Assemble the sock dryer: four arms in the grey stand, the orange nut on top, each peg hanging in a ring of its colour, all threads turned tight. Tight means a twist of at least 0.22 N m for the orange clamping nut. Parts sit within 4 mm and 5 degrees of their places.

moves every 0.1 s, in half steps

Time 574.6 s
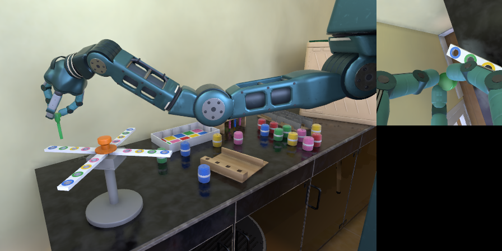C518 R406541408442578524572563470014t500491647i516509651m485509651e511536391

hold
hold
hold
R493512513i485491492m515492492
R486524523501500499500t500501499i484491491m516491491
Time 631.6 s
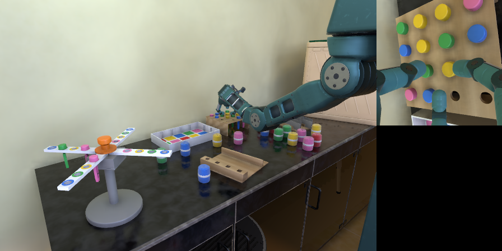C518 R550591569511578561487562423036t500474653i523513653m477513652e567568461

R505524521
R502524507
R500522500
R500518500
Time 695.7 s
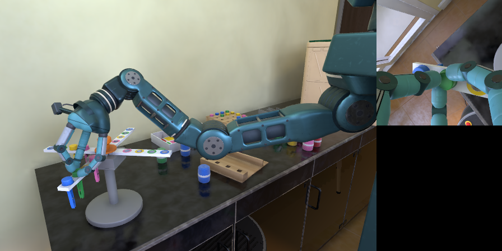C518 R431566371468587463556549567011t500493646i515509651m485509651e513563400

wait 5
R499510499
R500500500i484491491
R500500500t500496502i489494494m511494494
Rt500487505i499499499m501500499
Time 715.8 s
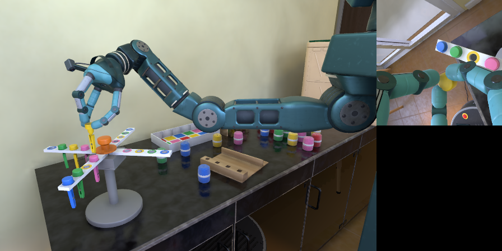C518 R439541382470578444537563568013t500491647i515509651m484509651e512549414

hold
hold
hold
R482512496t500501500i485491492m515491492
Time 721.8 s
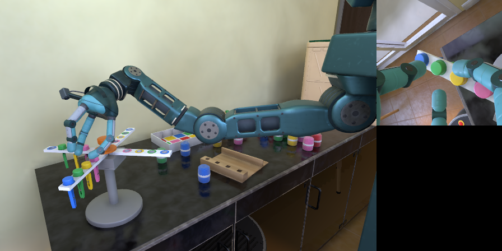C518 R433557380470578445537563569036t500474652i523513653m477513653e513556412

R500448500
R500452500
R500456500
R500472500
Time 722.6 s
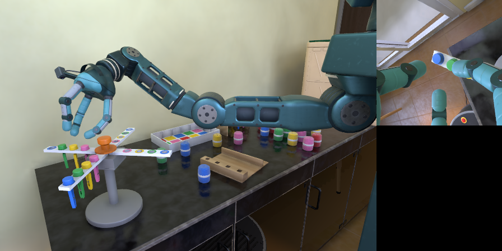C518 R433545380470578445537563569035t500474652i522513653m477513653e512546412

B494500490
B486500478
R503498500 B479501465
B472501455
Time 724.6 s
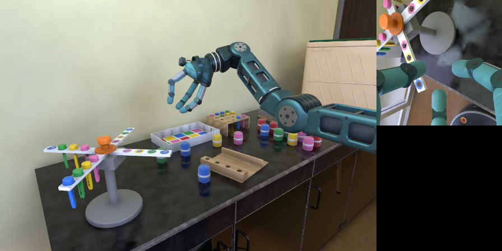C518 R490545430440578483575563522035t500474652i522513653m477513653e567546397

R499502501 B500501495
B510501499
B522501499
B533500496
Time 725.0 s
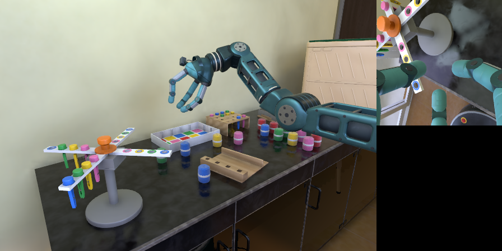C518 R491545434440578483575562523035t500474652i522513653m477513653e568546400

B543500494
B552500495
R501500501 B559500497
B565500497
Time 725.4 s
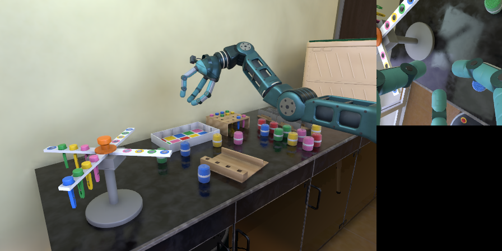C518 R500545456440578483575563522035t500474652i522513653m477513653e577546420

B568500497
B569500498
B568500498
B565499498
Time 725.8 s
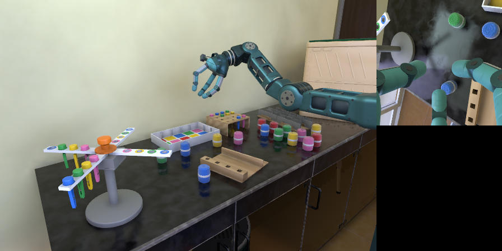C518 R511545484440578483575563522035t500474652i522513653m477513653e587546446

B561499498
B554499499
B545500501
B535500501
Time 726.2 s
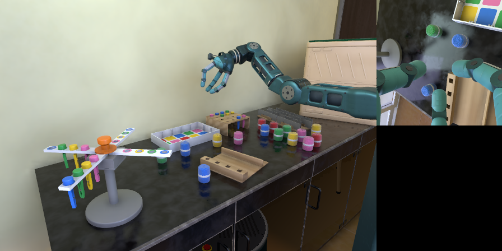C518 R519546505440578483575563521035t500474652i522513653m477513653e596546468

B525500500
B514500499
B505500503
B501500511
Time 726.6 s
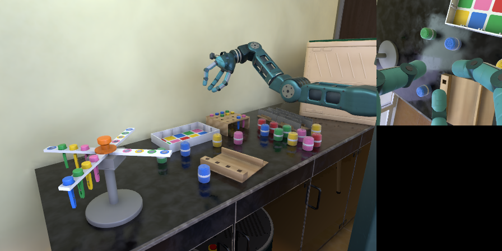C518 R521545509440578483575563522035t500474652i522513653m477513653e599546475

B501500524
R497500497 B504500536
B506500546
B507500554
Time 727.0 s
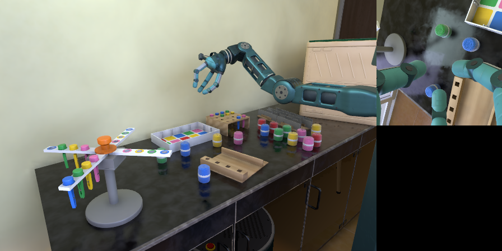C518 R508545497442578476572563530035t500474652i522513653m477513653e591546472

R499500499 B507500563
B508500570
B509500575
R500500500 B510500579
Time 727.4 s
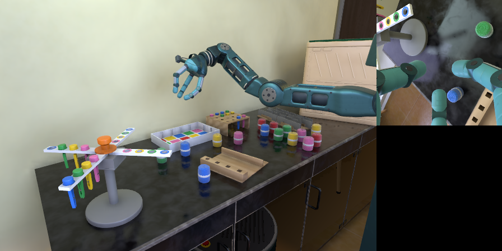C518 R488545471448578465564563544035t500474652i522513653m477513653e575546465

B510500581
B510500582
B509500581
B509500579
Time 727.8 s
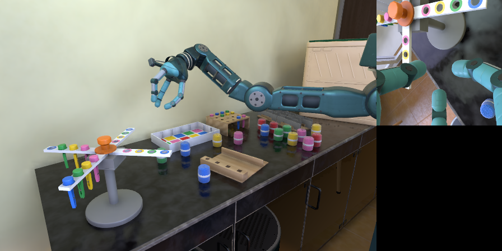C518 R473545438458578454552563558035t500474652i522513653m477513653e559546452

B509500574
B508500567
B507500559
B506500550
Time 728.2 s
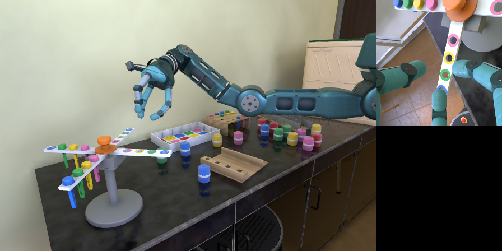C518 R466545409467578447541563567035t500474652i522513653m477513653e548546438

R501498501 B505500540
B503500529
R500500503 B502500517
R501500504
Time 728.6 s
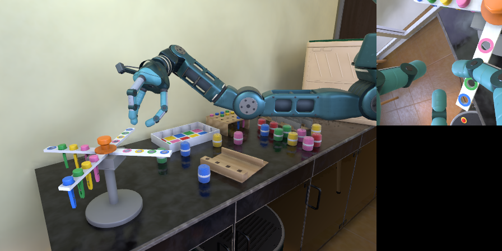C518 R465546398471578444535563570035t500474652i522513653m477513653e543546431

hold
hold
hold
hold
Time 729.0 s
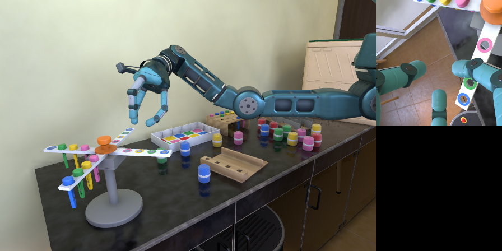C518 R465545398471578444535563569035t500474652i522513653m477513653e543546432

R486506520507502510500
R472512543516506521500
R457516570527510532500
R449518590536510540500
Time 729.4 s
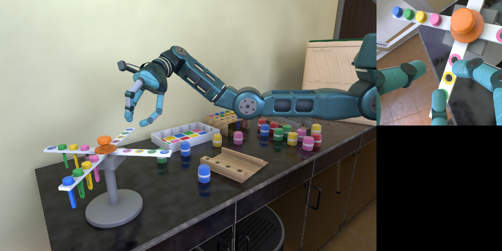C518 R458548410455579458529557577035t500474652i522513653m477513653e544547434

R447518604542510543500
R448514611545510543500
R452508613549510542500
R460502614553508540500
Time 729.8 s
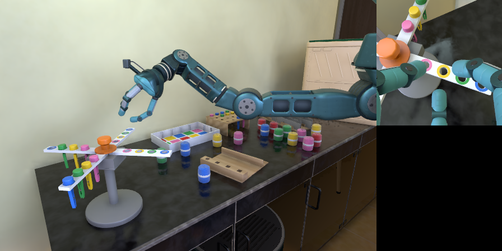C518 R448550434431571488520535591035t500474652i522513653m477513653e546549440

R467496615556506540500
R471490619560506539500
R478486621564504537500
R485482622570502534500
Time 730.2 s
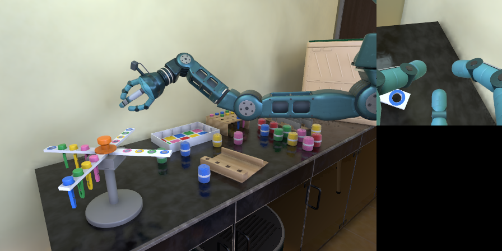C518 R442548460415549518519497598035t500474652i522513653m477513653e548552445

R492478620574502530500
R499476619578500528500
R508474616584498523500
R515474609588496518500
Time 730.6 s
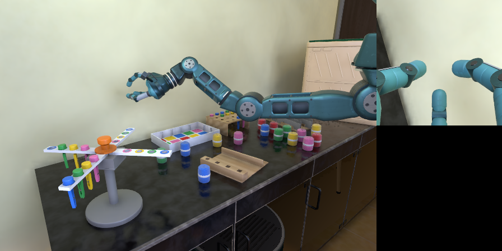C518 R443542486408517537523446581035t500474652i522513653m477513653e551555452

R520478597588494513500
R524484587588492507500
R527490579589490500500
R531498572589490494500
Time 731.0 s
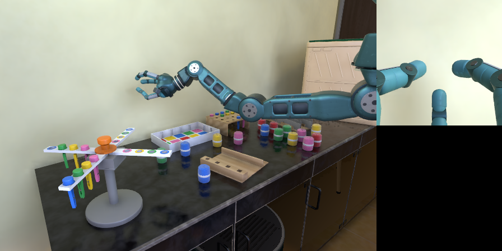C518 R449538504406492532520408534035t500474652i522513653m477513653e556557459

R532508564586490489500
R535516559586488483500
R538524559586488477500
R543534559583486472500
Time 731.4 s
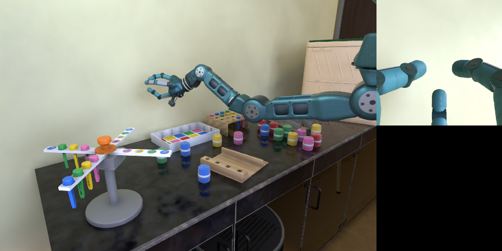C518 R457542516402491517505403474035t500474652i522513653m477513653e560560465

R546546559580486466500
R552554561579486462500
R558560564576486456500
R565564565571486452500
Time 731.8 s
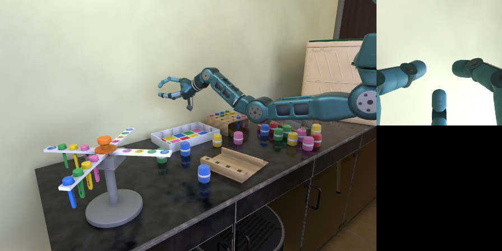C518 R469554529401515507485433427035t500474652i522513653m477513653e566563471

R570566565568486449500
R576568568563488447500
R579564568557488447500
R582560568551490447500
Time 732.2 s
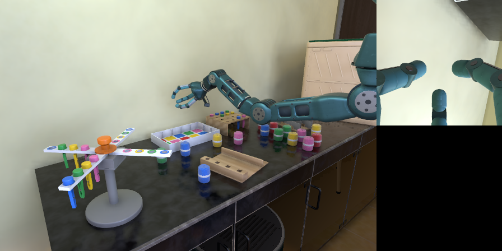C518 R486569543413548512475479405035t500474652i522513653m477513653e571566475

R586554569547490445500
R590550568543492444500
R595544566539492446500
R597540563536492446500
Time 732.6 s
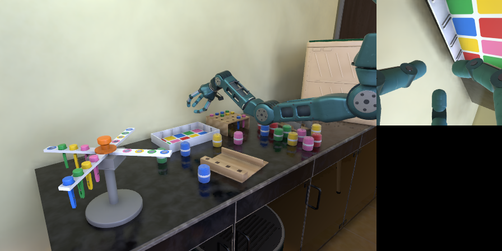C518 R506580557437573525481516403035t500474652i522513653m477513653e576568478

R602534562533494443500
R601528559530494443500
R599520553527494446500
R596516551525496449500
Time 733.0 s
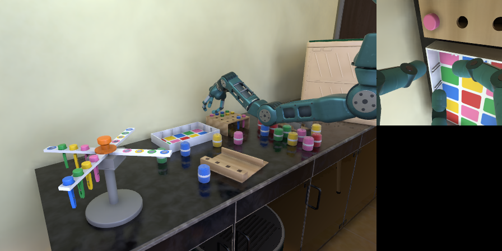C518 R528586569468586539497540409035t500474652i522513653m477513653e580570481

R581510540520498456500
R563506530514498466500
R544502520508498474500
R533500515507500481500
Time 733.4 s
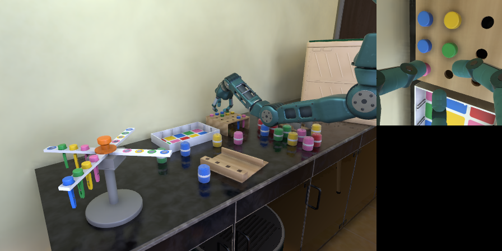C518 R542587575489588546509547412035t500474652i522513653m477513653e583572482

R524498509504500487500
R516500507503500491500
R510498504
R504500501501500499500
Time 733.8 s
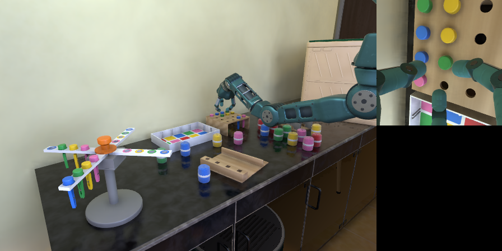C518 R545587576493588548512548413035t500474652i522513653m477513653e584572482

hold
hold
hold
R500500500
R500508508
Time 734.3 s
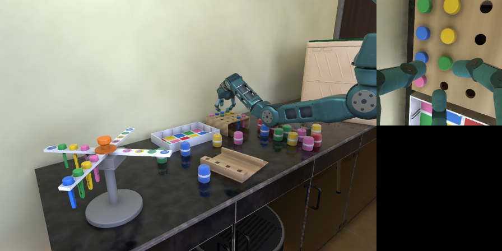C518 R545587576493587548512549413035t500474652i522513653m477513653e584572482

R496522524
R495532531
R496538524
R496534513500500500500
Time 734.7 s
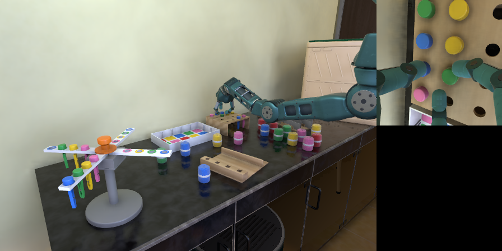C518 R544594582493588548512548413035t500474652i522513653m477513653e584568484

R497528503
R497516500
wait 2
R500506500
Rt500505500i495497500m505497500
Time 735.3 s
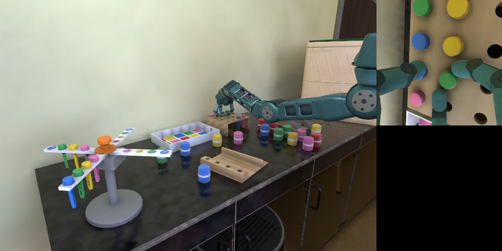C518 R544596582493587548512549413035t500474652i522513652m478513652e584569484

Rt500511500i490494500m509495500
Rt500505500i497498500m503498500
R501504501t500503498i495497497m505497497
R500504500t500505496i490494494m510494494
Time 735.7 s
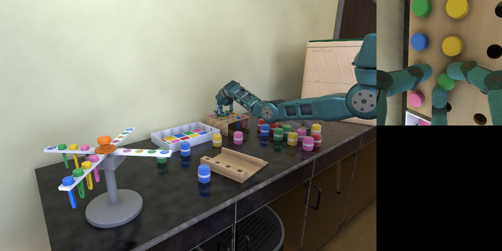C518 R544597582493587548512548413022t500482652i517510652m483510652e584569484

Rt500510495i485491492m515491492
hold
Rt500504498
hold
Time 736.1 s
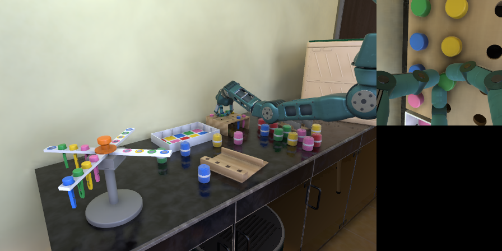C518 R544597582494588548512548413014t500491647i516509651m484509651e584569484

hold
hold
hold
hold
hold
hold
Ri486492492
hold
hold
hold
hold
hold
R501500501
hold
hold
R500500500
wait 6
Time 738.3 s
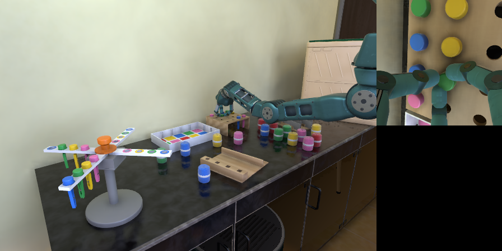C518 R544597582493588548512548413013t500491647i515509651m484509651e584569484

hold
R499500499
hold
hold
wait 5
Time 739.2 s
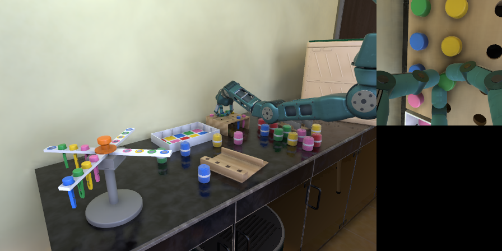C518 R544597582493588548512548413013t500491647i515509651m484509651e584569484

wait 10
R500498500
R500494500
R500490500
R500490500
R501490501
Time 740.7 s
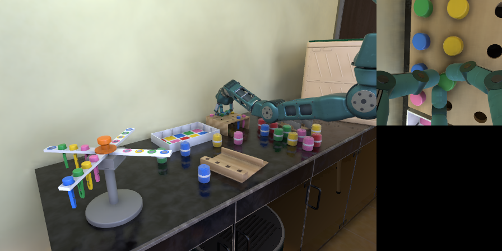C518 R544595582493587548512548413013t500491647i515509651m484509651e584568484

R501490501
R500490500
R500492500
R500484500
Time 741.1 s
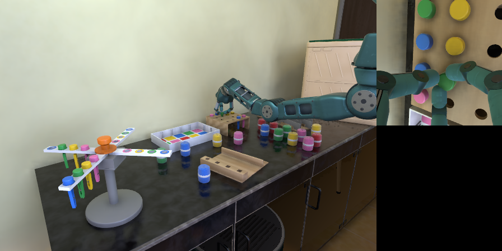C518 R544594582494588548512548413013t500491647i515509651m484509651e584567484

R500470500
R500456500
R500450500
R500460500
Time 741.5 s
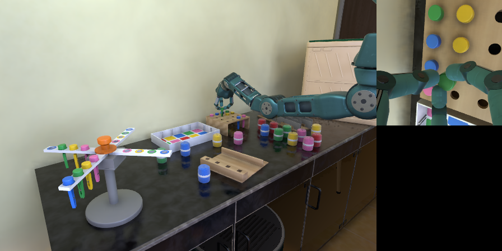C518 R544586582493587548512548413013t500491647i515509651m484509651e583563485

R500480500
R500496500
hold
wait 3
R499500499
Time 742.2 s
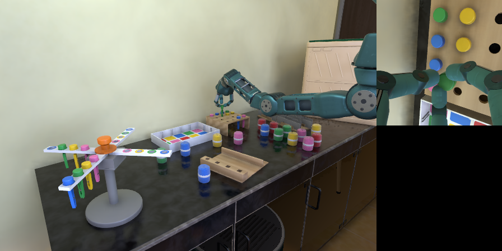C518 R544583582493588548512548413014t500491647i515509651m484509651e583562486

hold
R499500499
hold
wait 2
R500478500
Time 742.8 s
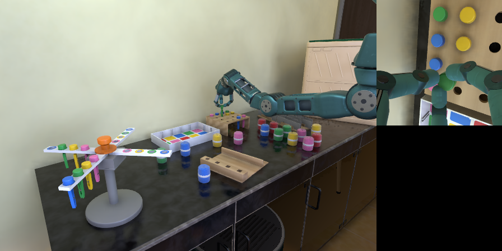C518 R544583582493588548512548413014t500491647i515509651m484509651e583562486

R497458497
R491446480500498500500
R484448456500496500500
R473454424500494500500
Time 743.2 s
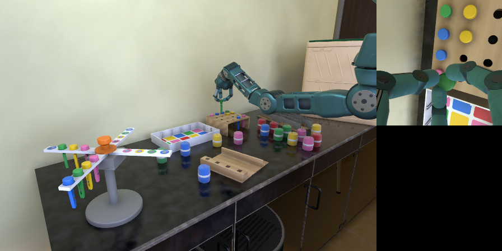C518 R542573577493587548513549414014t500491647i515509651m484509651e581560485

R464464399500494500500
R458472385499492499500
R457478381499492499500
R458480382499492499500
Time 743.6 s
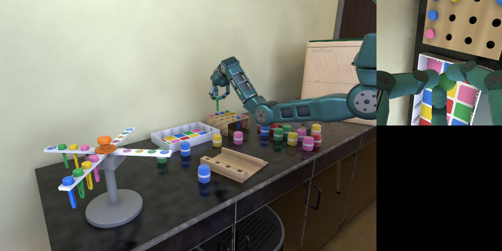C518 R533566555490587548518549415014t500491647i515509651m484509651e574570476

R458482382499492499500
R457482381499492499500
R455482379499492499500
R455482379499492499500
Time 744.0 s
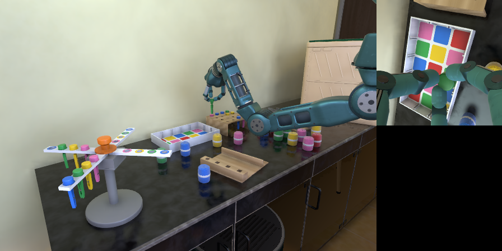C518 R524562530487587547523549416014t500491647i515509651m484509651e565574464

R455480382499490499500
R455480382497490500500
R457480381499490501500
R457480381500490500500
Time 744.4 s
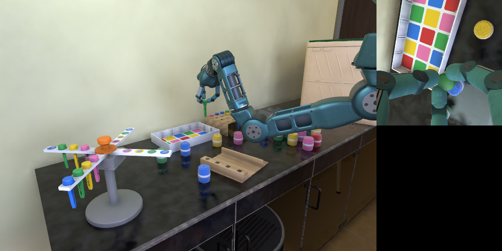C518 R514558505483587546529549418013t500491647i515509651m484509651e556575450

R457480381499488499500
R455480382499488499500
R455480382500488500500
R457480381500488500500
